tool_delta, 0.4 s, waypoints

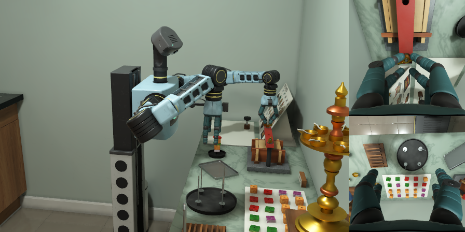R 138 481 1359, 0 100 0, 19 0 98, 112, tips 19 -66 131, 19 66 131, -19 66 131, -19 -66 131. L 471 598 1908, 0 100 0, -98 0 19, 10, tips 18 14 131, 19 -12 131, -19 -12 131, -19 12 131. Base. Camera 776, 0 29 96, 100 0 0

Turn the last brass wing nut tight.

R500500500r500500500 L500500495500500377499t500499500i500500500m500500500r500499500 B500500500
